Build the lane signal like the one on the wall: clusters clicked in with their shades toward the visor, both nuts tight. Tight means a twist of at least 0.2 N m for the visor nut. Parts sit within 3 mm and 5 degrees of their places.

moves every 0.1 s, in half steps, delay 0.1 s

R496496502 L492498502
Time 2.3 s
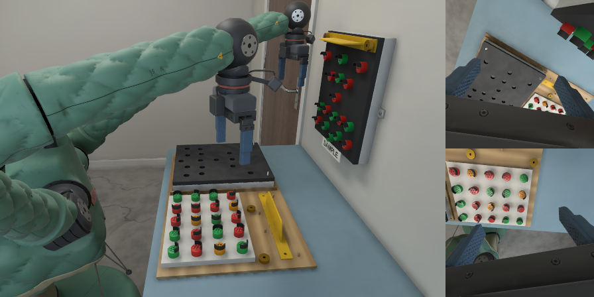C524 R504568395500600500540500408110e402541326 L559557519500600500540500408110e444551535

B495500500
R498496500 L494500502 B482500500
R494496498 B466500500
B454500501
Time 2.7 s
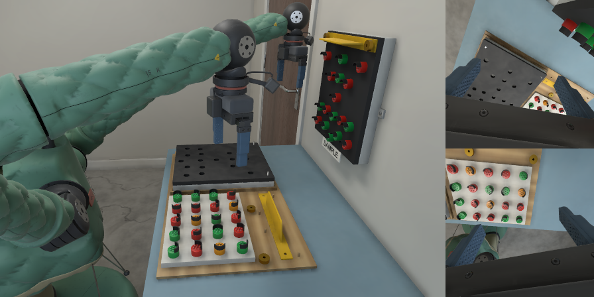C524 R501568394499600500540500408110e399541325 L557558517499600500540500408110e441551533

L478490500 B451499502
B455499501
B468500499
B486500498
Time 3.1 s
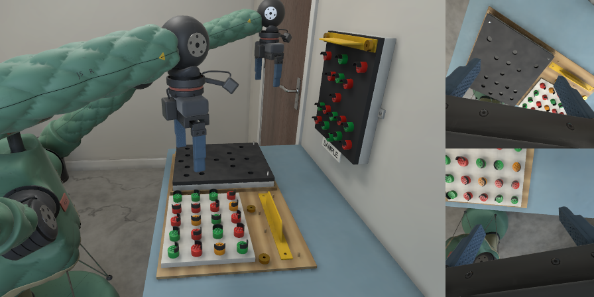C524 R481567386500600500540500408110e382541317 L536555509500600500540500408110e422550527

L508510506 B497499489
L502498504 B501496474
B500492456
B499489443
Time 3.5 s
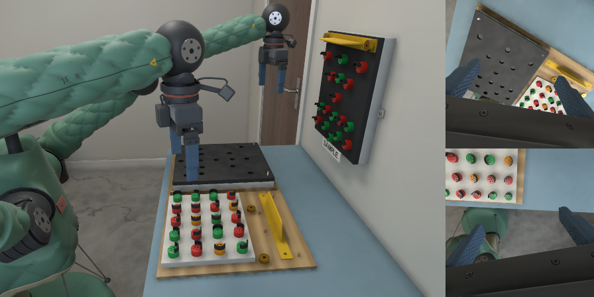C524 R479568378499600500535500406110e376541314 L540558499499600499535500406110e424553520

B499488435
B500488435
B500488439
B500491453
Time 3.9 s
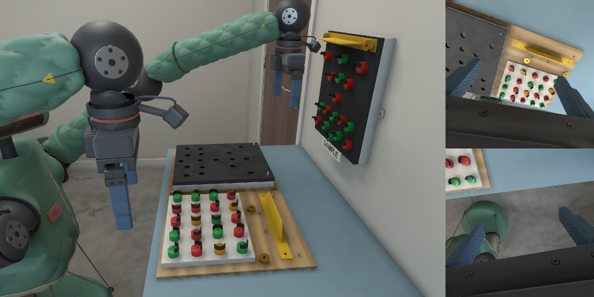C524 R460568344500600501518501402110e349542301 L543557451500600500517500402110e433552496

B500494468
hold
L492498508
hold
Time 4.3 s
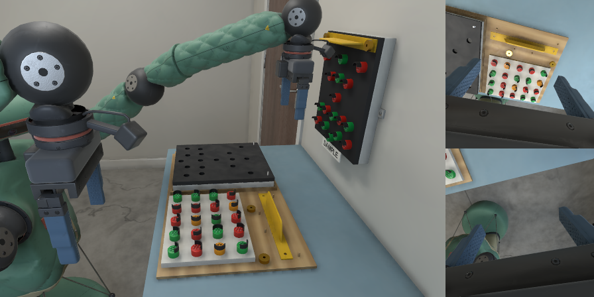C524 R452568332500600500510500401110e334541297 L542557433500600500510500401110e437552483

hold
hold
hold
hold
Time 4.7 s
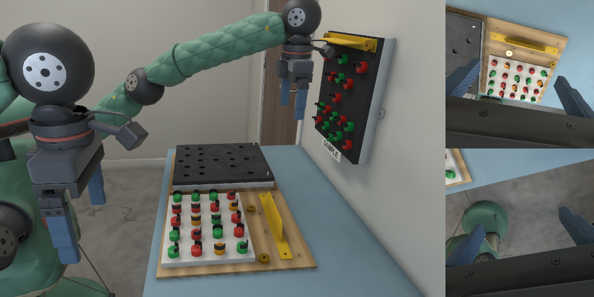C524 R452568332500600500510500401110e334541297 L542557433500600500510500400110e437552483

hold
R500496502506496494500 L486512510500502500460
R504498498514492488500 L474528512500504500460e486464558
R504496496518488484500 L464534516500504498460e486462582
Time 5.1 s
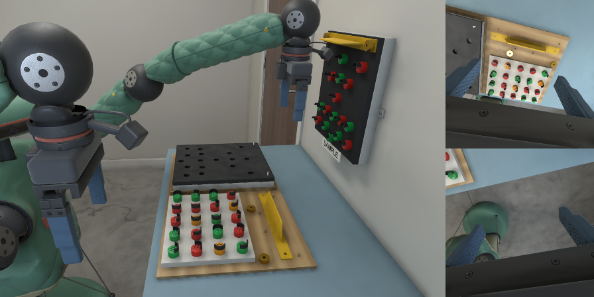C524 R453568333502600503512503401110e334542296 L541559434499600500509500400108e436549486

R508496498520486482500 L458542518498506498460e490470586
R510496500522484480500 L456550522498508500461e486474576
R510496498524484478500 L452554524498508500500
R508494496524484478500 L452556522500506500500e492488570
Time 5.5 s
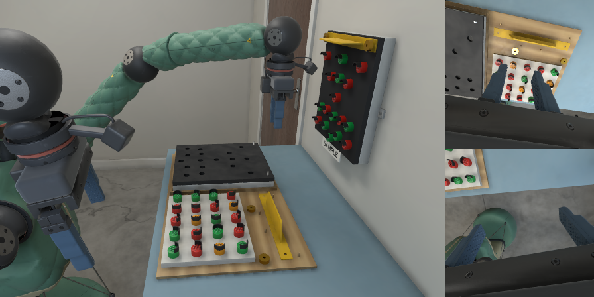C524 R455567332514597519523515404110e334555286 L533569438500600500504500400037e430539506

R508494496526484478500 L452554522500506500500e502500572
R508494498524484480500 L456556522500508502500
R508494498524484480500 L456556524500508502500
R506492498524484478500 L456556522500508500500
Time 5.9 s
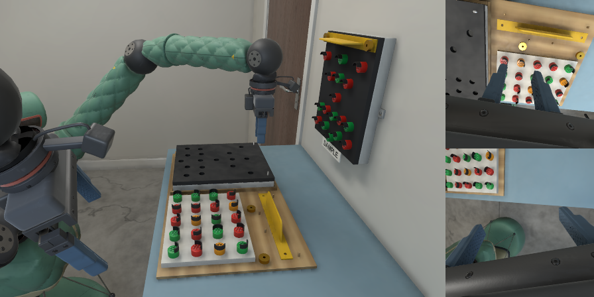C524 R457567331525589538538527411110e336572275 L524581442500600501499501400037e427535522

R504492498524484478500 L456556520498508500500e492498540
R504492498524484478500 L458558520498506500500
R506492498524484480500 L460560520500506500500
R506492496524484480500e546602472 L462560520500508500500e502508530
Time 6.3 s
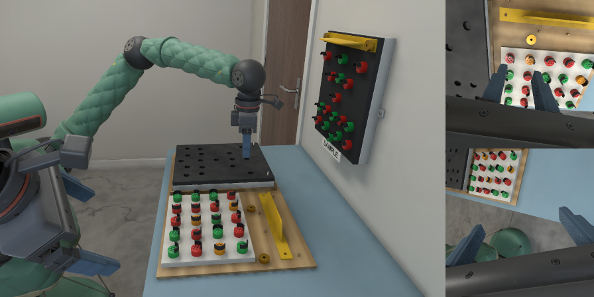C524 R458566330533576556552535422110e341592266 L515594446501600500494500400037e423533533

R506492496524484480500e546600476 L466560518500508500500e504508524
R504492498522484480500e532580484 L468556516500506500500e506510520
R504490500522484480500e508550492 L470562514500506500500e512514516
R502490498524486480500e490532494 L474564514500508500500e514518514
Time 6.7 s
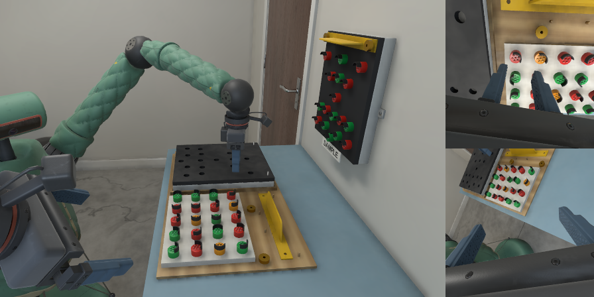C524 R460565329536560572566538435110e348611262 L509607449501600500489500401037e422534541

R502490496524486480500 L482560510498508500500e520520506
R502490494524484480500e492528496 L490554504e524520498
R502492496516490486500e502518498 L496534502500502500500
R500496500506496494500
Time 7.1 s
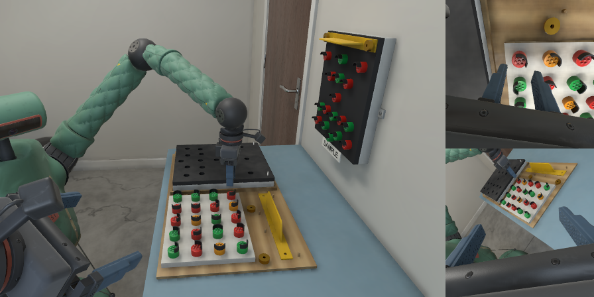C524 R461563328534541584578538450110e345617261 L506620451501600500485500401037e424536545

hold
hold
hold
hold
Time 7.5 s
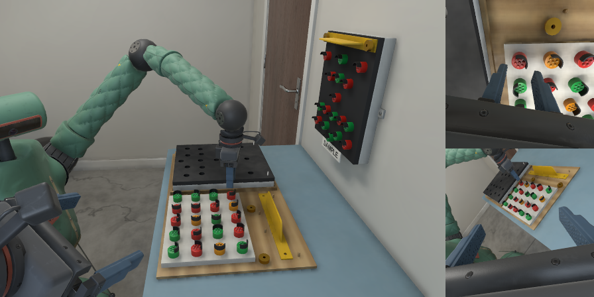C524 R461563328534540585579537451110e345617261 L506620451501600500485500401037e424537545

R498496500
R496492502
hold
hold
hold
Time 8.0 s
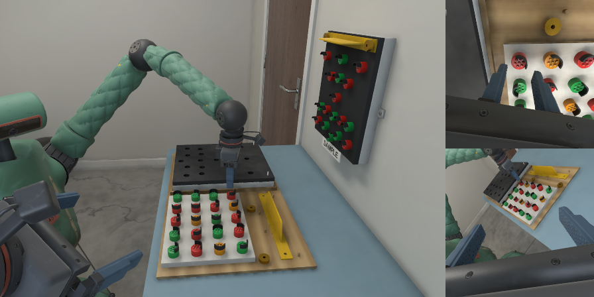C524 R461563327534540585579537451110e345618261 L506620451501600500485500401037e424537545

L500532502500506500500
L500564504500510500500e534530494
R498498502 L502564504e530526492
L500536502e520516490
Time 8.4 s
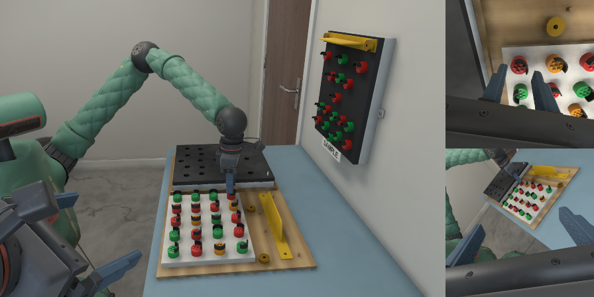C524 R461563327534540585578537451110e345618261 L506627451500600500481500402037e427539545

L496516500e516512490
L496502502e512508492
Le510508492
hold
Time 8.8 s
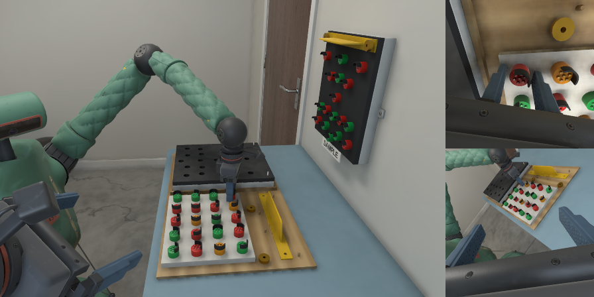C524 R461563327534540585579537451110e344617261 L506633451501600500480500402037e428541545

L498496502500500500477
L498496502
hold
hold
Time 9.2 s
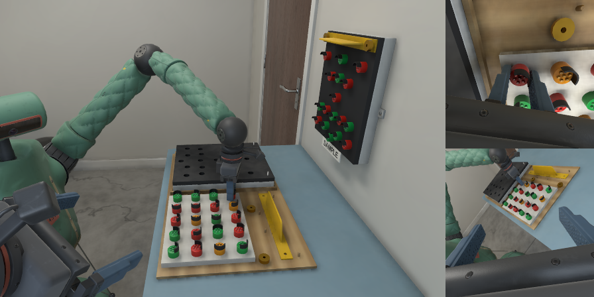C524 R461563327534540585579537451110e344617261 L506633451500600500480500402027e428541545

L498490502
L498456502e498494490
L498420504500498500500e486484492
L496406520500486500500e476476500
